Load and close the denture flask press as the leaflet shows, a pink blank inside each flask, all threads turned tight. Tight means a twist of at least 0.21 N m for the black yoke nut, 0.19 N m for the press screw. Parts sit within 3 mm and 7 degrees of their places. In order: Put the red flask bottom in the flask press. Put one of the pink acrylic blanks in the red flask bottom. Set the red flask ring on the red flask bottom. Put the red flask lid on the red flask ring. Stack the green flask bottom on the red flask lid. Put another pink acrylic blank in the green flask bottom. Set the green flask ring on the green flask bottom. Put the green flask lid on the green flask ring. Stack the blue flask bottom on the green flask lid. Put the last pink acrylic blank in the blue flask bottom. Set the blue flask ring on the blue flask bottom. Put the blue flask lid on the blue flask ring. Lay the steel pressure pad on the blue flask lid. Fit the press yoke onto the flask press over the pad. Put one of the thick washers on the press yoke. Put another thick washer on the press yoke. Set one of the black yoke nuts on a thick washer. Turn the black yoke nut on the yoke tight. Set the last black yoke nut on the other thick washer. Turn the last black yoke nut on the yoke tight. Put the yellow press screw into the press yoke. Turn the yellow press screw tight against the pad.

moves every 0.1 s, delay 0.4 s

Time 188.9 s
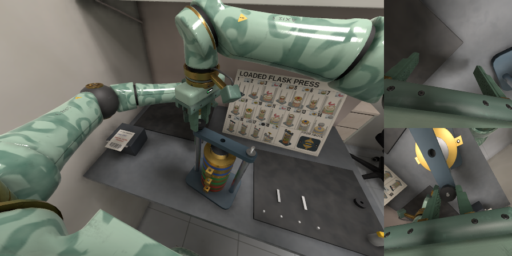C544 R500568322500600500420500439030e562519283 L500621362499600500519500402110e435555332

hold
hold
hold
R501499500500496500500
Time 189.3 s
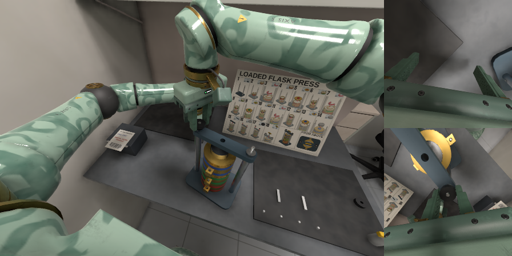C544 R500568322500600500418500443030e562519283 L500621362499600500519500402110e435556332

R501499500500477500500
R500500499500456500500
R500500499500446499500
R500500499499444499500
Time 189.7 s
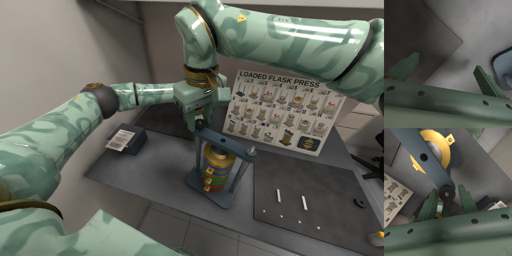C544 R500567322500600500418500443040e562519283 L500621362499600500518500402110e435556332

R500499500499444500500
R500500500499444500500
R500499499500445500500
R500499499500445499500
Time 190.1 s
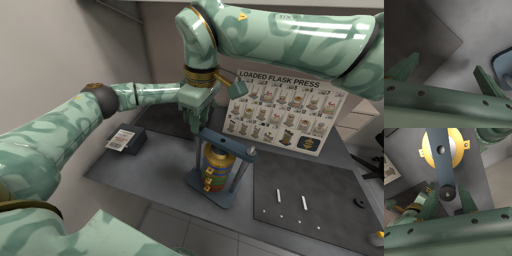C544 R500567322500600501467501406040e562516283 L500621362499600500518500402110e435556332

R500499499499444499500
R500500499499444499500
R500500500499444500500
R500499500499444500500
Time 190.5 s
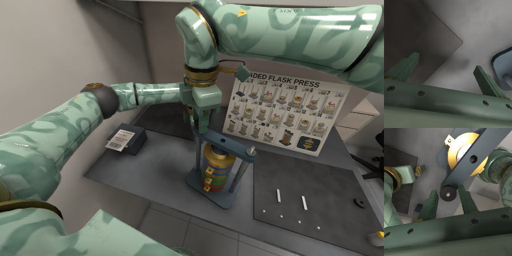C544 R500567322500600500547500412040e562513282 L500621362499600500518500402110e435556332

R500499499500444500500
R500499499500444500500
R500499500499445500500
R500500500499445500500e499499500
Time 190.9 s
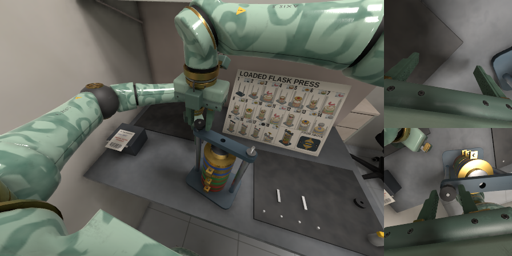C544 R500568322500600500597500475040e561511281 L500621362499600500518500402110e435556332

R500500500500444500500
R500500499500444500500
R500499499499444499500
R500499499499444499500
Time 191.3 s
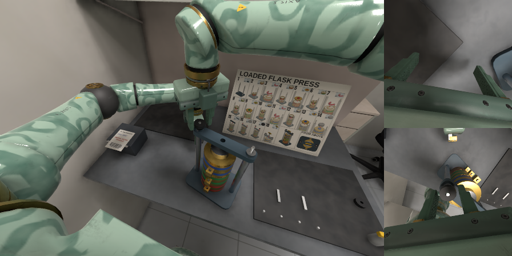C544 R500567322500600500585500553040e561510281 L500621362499600500519500402110e435555332

R500499499499445500500
R500499499499445500500
R500500500500444500500
R500500500500444500500
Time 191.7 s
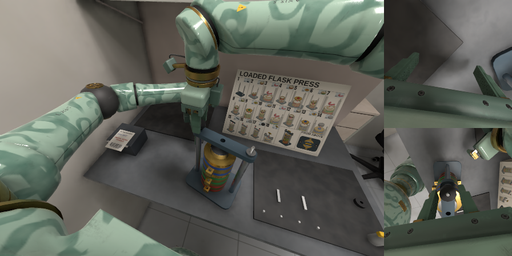C544 R500568322500600500518500598040e560509280 L500621362499600500519500402110e435556332

R500500499499444499500
R500499499499444499500
R500499499499444500500
R500499500499448500500
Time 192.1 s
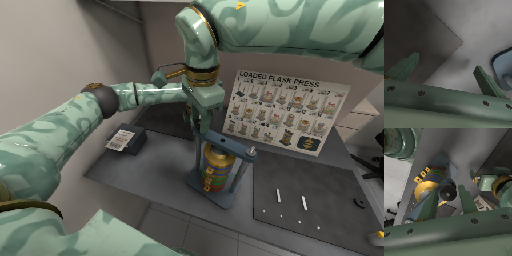C544 R500568322500600501440499580040e560508280 L500621362499600500518500402110e435556332

R500500500500467500500
hold
R500499499500498500500
R500499499500500500480
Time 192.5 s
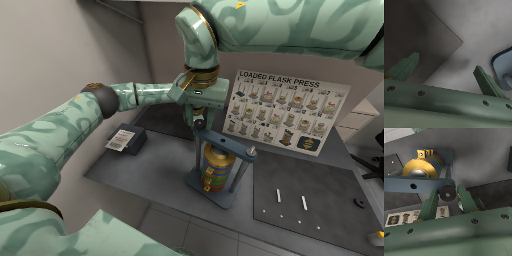C544 R500568322500600500401500511040e560507280 L500621362499600500518500402110e435556332

hold
hold
hold
R500500500500504500500
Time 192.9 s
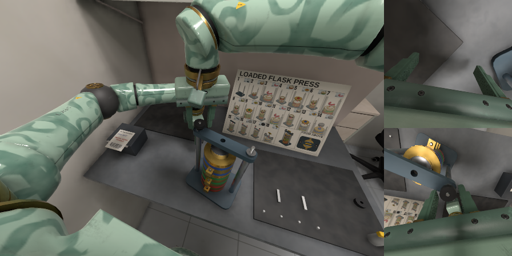C544 R500567322500600500400500491036e560507279 L500621362499600500518500402110e435556332

R500500500500523500500
R500500499501544500500e501504502
R500500499501554500500
R500500499501555500500
